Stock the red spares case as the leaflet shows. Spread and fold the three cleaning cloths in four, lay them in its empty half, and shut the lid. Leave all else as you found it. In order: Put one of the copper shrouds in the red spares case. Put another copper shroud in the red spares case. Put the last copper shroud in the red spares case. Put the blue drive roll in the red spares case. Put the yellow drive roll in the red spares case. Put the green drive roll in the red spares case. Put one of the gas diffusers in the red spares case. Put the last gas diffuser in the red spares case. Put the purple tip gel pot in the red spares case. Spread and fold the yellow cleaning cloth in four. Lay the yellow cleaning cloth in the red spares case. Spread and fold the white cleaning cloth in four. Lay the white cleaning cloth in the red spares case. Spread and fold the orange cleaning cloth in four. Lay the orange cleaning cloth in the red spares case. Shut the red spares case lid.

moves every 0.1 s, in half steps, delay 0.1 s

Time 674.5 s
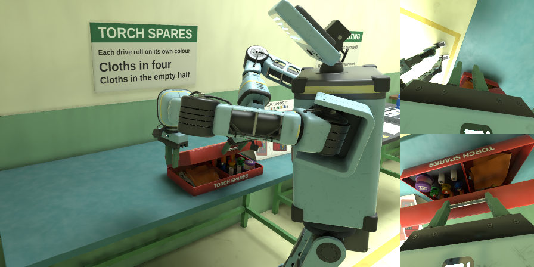C519 R540628566466581548418500443080e562534600 L481620510500600500429501571024e502552438

R507530489507500507500
R507530489507500505500
R503526492505500505500
R503522494503500506500
R501518496503500504500
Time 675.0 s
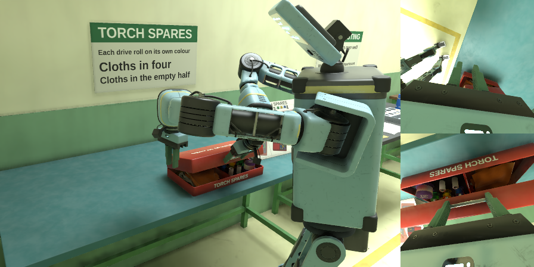C519 R542635563462575554418500443080e556541590 L481620510500600500429501571024e502552438

R500514498503500504500
hold
R498502500
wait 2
R496502501
R496506501498500502500
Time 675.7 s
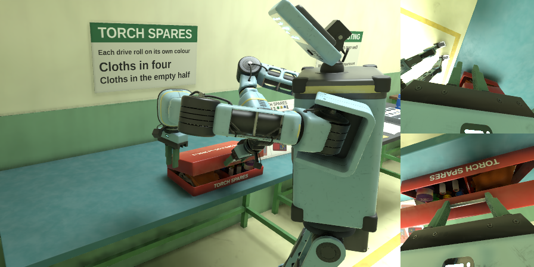C519 R542638562461574556418500443080e554544587 L481620510500600500429500571024e502552438

R496510499
R496510499501500504500
R496510501
R496510501501500504500
R496510501501500504500
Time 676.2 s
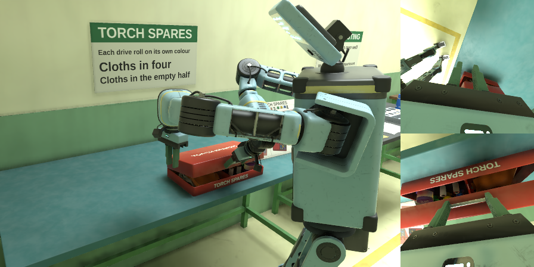C519 R543640562461573556418500443080e553546585 L481620510500600500429500571024e502552438

R496510501501500504500
R494510501501500504500
R494510501501500504500
R494510501501500504500
R494510501501500504500
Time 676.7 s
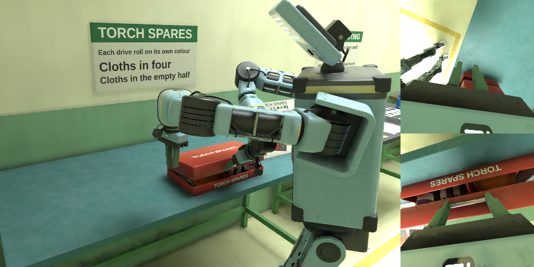C519 R543643561460571558418500443080e551549583 L482620510500600500429500571024e502552438

R494510501503500506500
R494510501
R494510501501500504500
R494510501501500504500
R494510501501500504500
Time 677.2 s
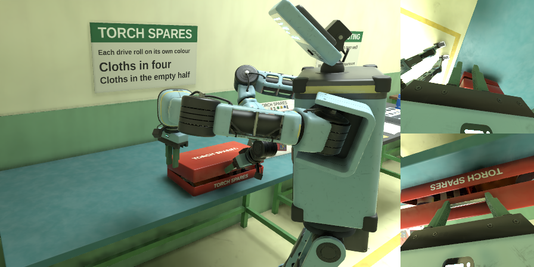C519 R543645561459569560418500443080e550553580 L481620510500600500429500571024e502552438

R494510501501500504500
R494510501501500504500
R494510501503500504500
R492508501
R492506501
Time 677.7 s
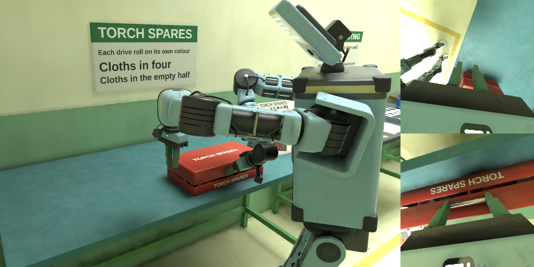C519 R544648560457567561418500443080e550556578 L481620510500600500429500571024e502552438

R498500500500500500500
hold
hold
R498498500
hold
hold
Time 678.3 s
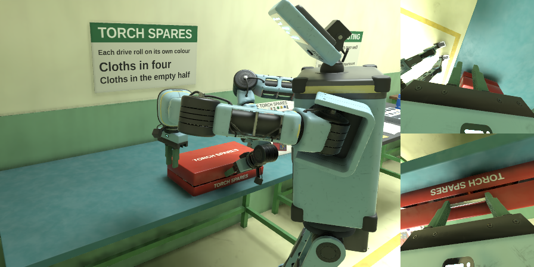C519 R544649560457566561418500443080e549557578 L481620510500600500429500571024e502552438

hold
hold
hold
R498500500
hold
R498502500
R498504502
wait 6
R498502502
R498504502
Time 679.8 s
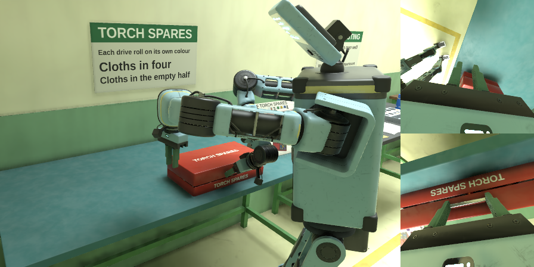C519 R544649560457566561418500443080e549557577 L481620510500600500429500571024e502552438

R498504502
R498504502
R498504502
R498504502
R498504502
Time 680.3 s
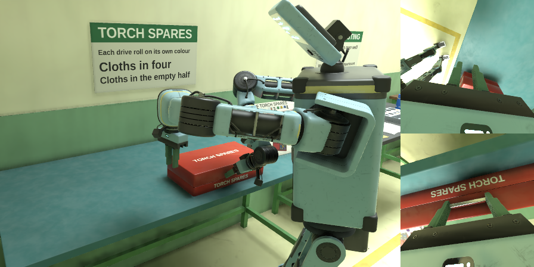C519 R544650560457566561418500443080e549558577 L481620510500600500429500571024e502552438

hold
R498506500
hold
hold
hold
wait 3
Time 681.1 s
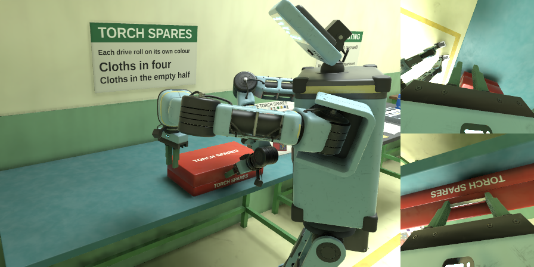C519 R544650560457566562418500443080e549558577 L481620510500600500429501571024e502552438

R498506500498500500530
hold
R500502502
R502494500
R509484489
R515474480500500498500
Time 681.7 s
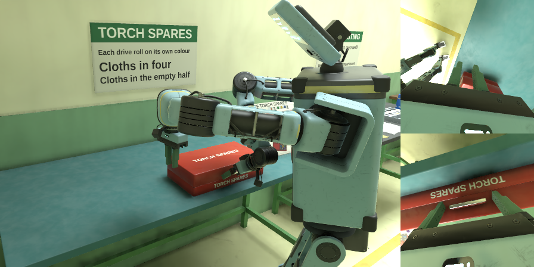C519 R544651560457566561418500443110e549558577 L481620510500600500429500571024e502552438

R514466482495500495500
R508464487489500493500
R507464491487500492500
R507462493486500490500
R504452499482500488500
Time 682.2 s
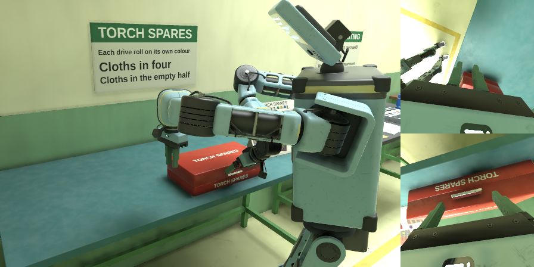C519 R547642556460572557418500443110e551551580 L481620510500600500429500571024e502552438

R501442508480500487500
R500436512478498485500
R498436514477498483500
R498448516477500483500
R498460518477500483500
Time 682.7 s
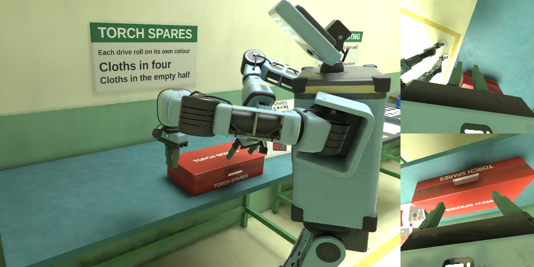C519 R547628558469585543418499442110e561537599 L481620510500600500429500571024e502552438

R499462520478500485500
R499464520480500485500
R500478512487500492500
hold
hold
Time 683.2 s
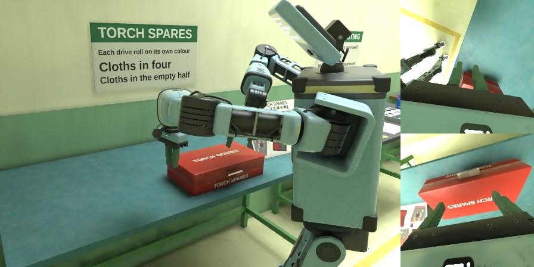C519 R547617563482595525418499442110e575533617 L481620511500600500429500571024e502552438

hold
R500484500495500495500 L500500500500500500540
R502468500491500491500 L500500500500500500540
R500462500489502491500e528482516 L500500500500500500540
R502464500489502491500 L500500500500500500540
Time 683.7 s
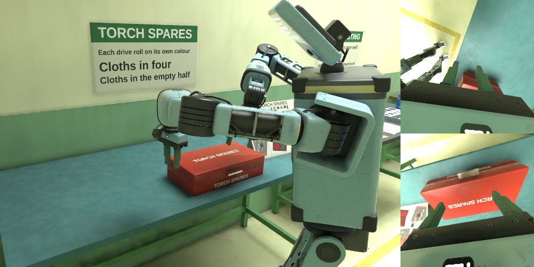C519 R547614562485597521418500442110e577532619 L481620510500600500429500571047e502552438

R500462500489500491500 L500500500500500500540
R500466500489500491500 L500502500500500500534
R500478500493500495500
hold
hold
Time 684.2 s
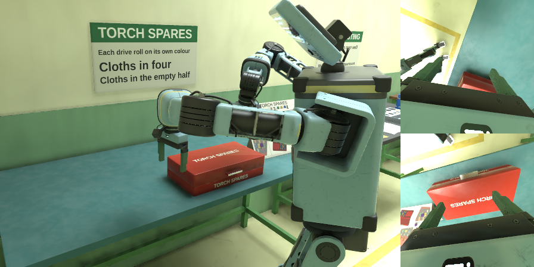C519 R547605562492599512418500443110e584529623 L481620510500600500429500571110e502552438

hold
hold
hold
hold
hold
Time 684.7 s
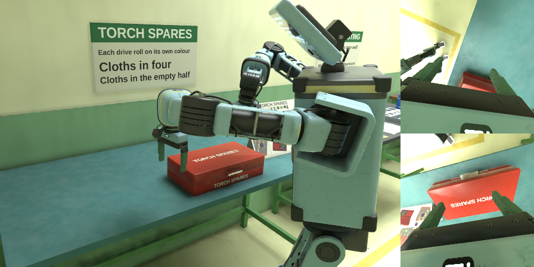C519 R547605562492599512418500443110e583529623 L481620510500600500429500571110e502552438

hold
hold
hold
hold
hold
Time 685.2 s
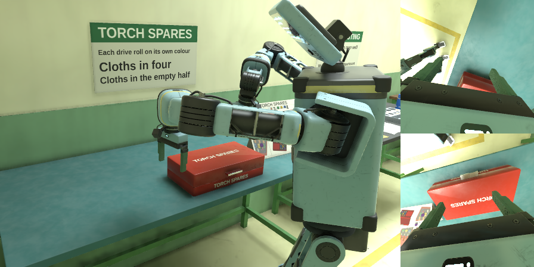C519 R547605562492599512418500443110e583529623 L481620510500600500429500571110e502552438

done
